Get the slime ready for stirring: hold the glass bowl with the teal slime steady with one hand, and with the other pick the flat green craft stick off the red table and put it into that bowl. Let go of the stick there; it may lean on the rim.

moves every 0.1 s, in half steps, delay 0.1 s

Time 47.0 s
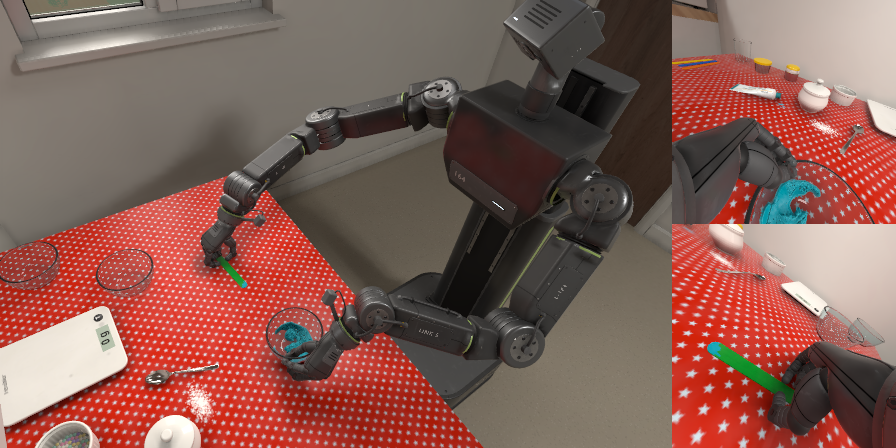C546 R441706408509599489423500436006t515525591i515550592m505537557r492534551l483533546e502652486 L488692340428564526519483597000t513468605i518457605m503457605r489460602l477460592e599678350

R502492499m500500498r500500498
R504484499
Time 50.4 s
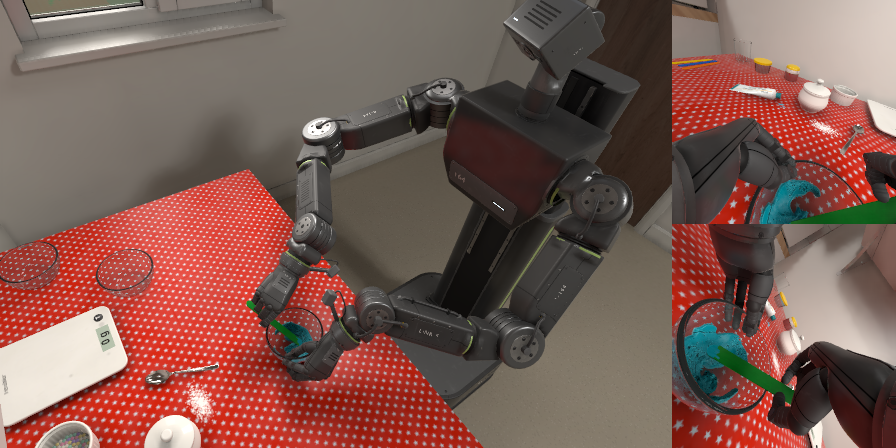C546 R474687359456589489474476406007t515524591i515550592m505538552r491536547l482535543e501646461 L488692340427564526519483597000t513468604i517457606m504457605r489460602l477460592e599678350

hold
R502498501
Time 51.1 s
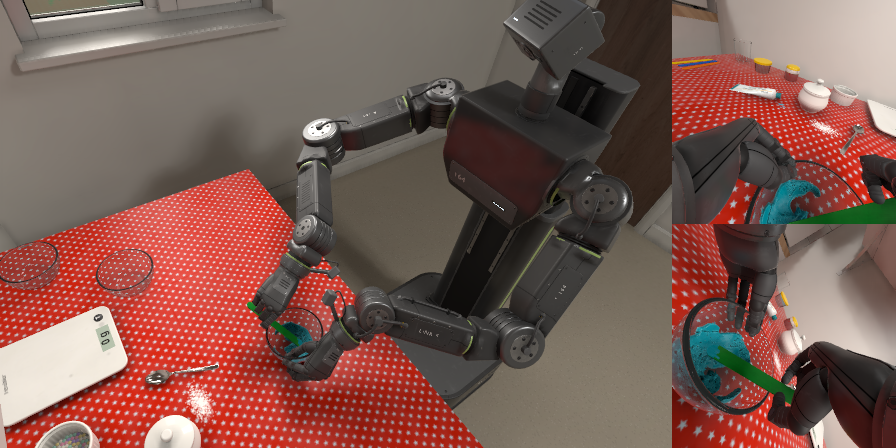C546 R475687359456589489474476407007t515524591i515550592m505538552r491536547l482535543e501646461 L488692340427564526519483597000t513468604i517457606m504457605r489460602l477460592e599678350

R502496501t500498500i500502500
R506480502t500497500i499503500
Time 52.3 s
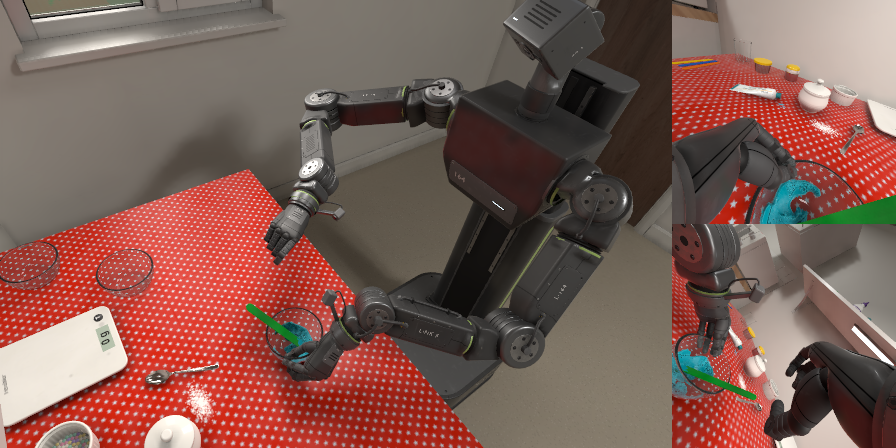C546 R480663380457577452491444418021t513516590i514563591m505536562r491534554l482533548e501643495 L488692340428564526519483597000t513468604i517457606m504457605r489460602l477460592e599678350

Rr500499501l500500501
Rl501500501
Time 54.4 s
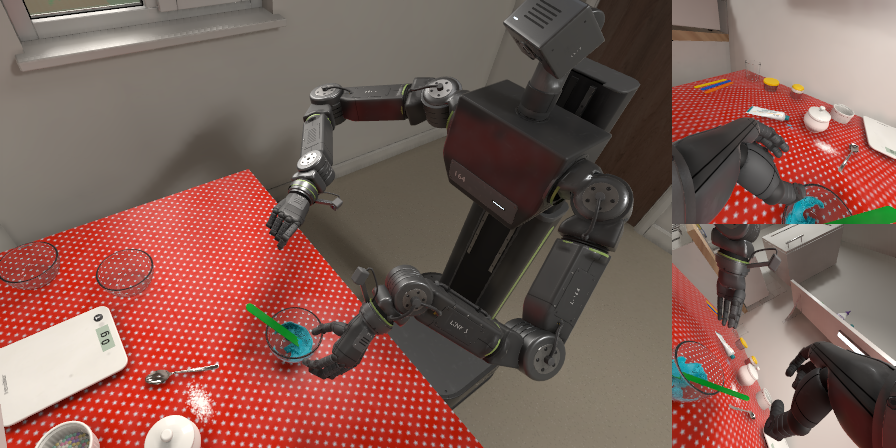C546 R480661385459572444495437423021t513516590i514563591m505536562r491534556l482533550e504644502 L502669336427564525519483597044t513489605i517433606m504433605r489432602l477430591e605674340

L542484496e539464454
Le519480476
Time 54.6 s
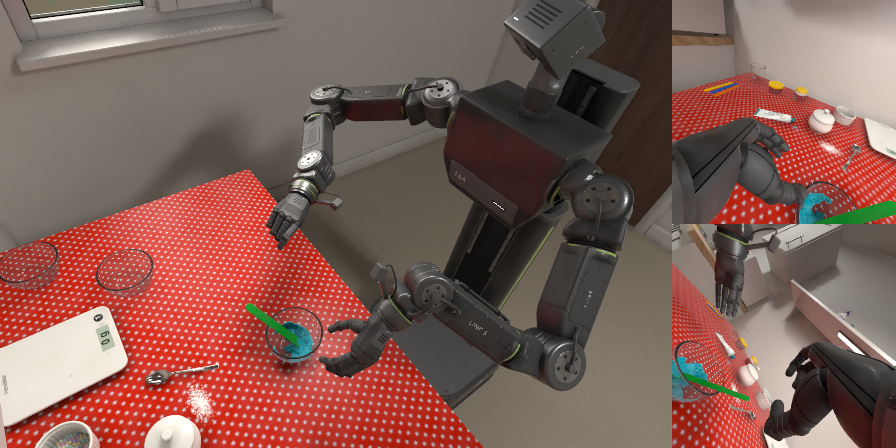C546 R480661385459572444495437423021t513516590i514563591m505536562r491534556l482533550e504644502 L508666335427564525519484597044t513489605i517433606m504433605r489432602l477430592e611670334

hold
L502498501
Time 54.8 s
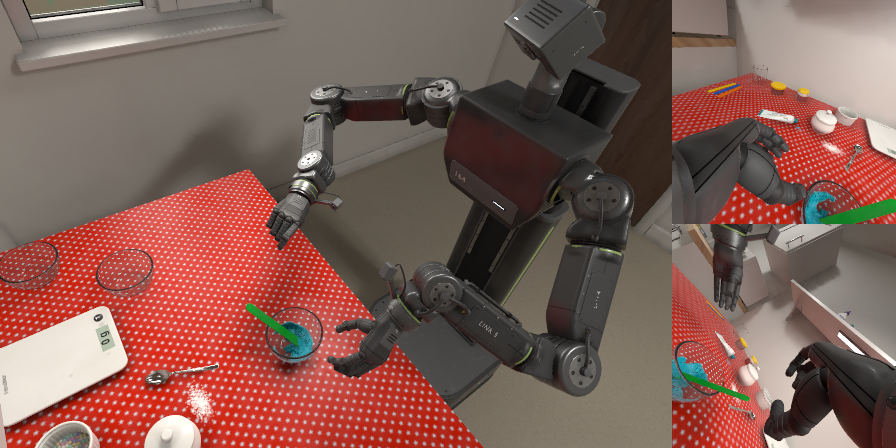C546 R480661385459572444495437423021t513516590i514563591m505536562r491534556l482533550e504644502 L510665335427564525519483597044t513489605i517433606m504433605r489432602l477430592e613668332

hold
hold
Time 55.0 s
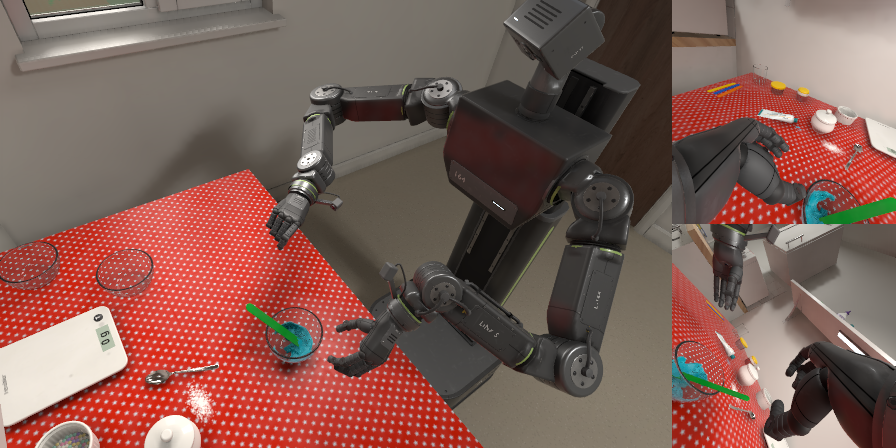C546 R480661385459572444494437423021t513516590i514563591m505536562r491534556l482533550e503644502 L510665335427564526519483597044t513489605i517433606m504433605r489432602l477430592e613668331

hold
hold
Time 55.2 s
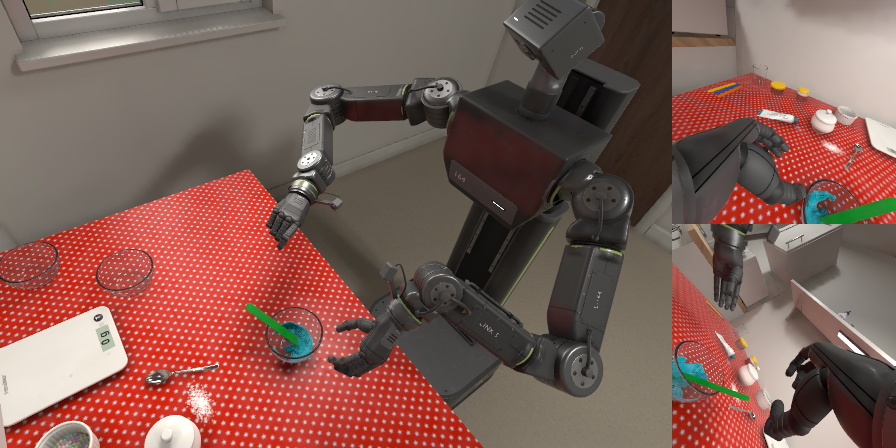C546 R480661385459572444495437423021t513516590i514563591m505536562r491534556l482533550e503644502 L510665335428564526519483597044t513489605i517433606m504433605r489432602l477430592e613668331

hold
hold
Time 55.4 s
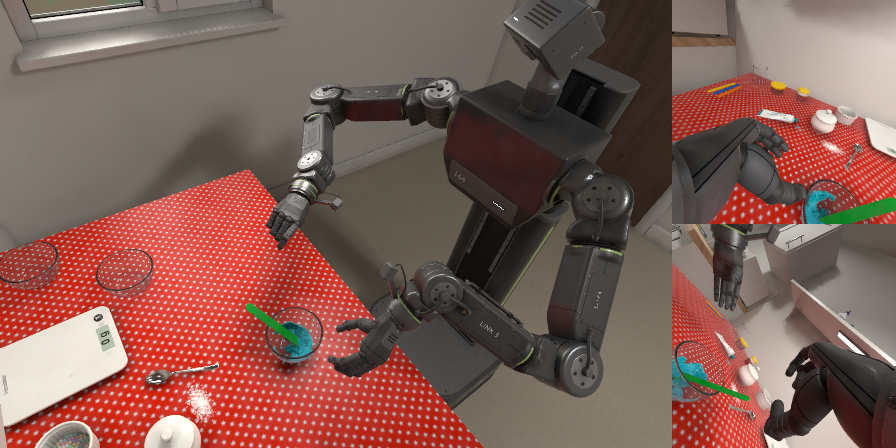C546 R480661385459572444495437423021t513516590i514563591m505536562r491534556l482533550e503644502 L510665335428564526519483597044t513489605i517433606m504433605r489432602l477430592e613668331

hold
hold
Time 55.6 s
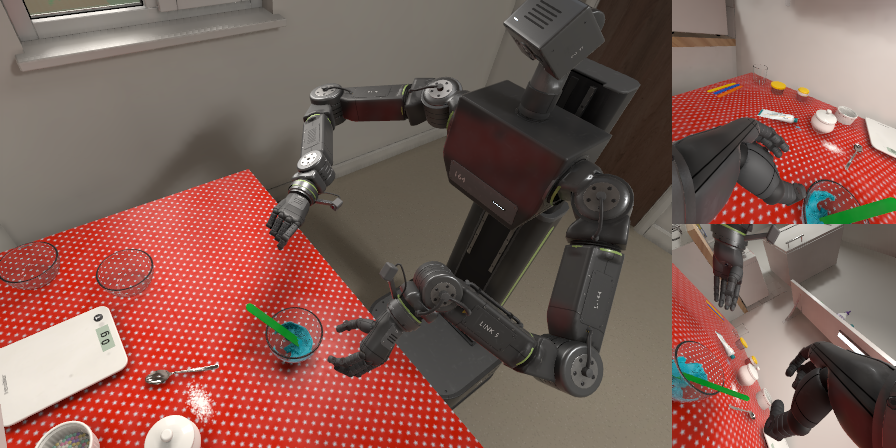C546 R480661385459572444495437423021t513516590i514563591m505536562r491534556l482533550e503644502 L510665335428564526519483597044t513489605i517433606m504433605r489432602l477430592e613668331

done
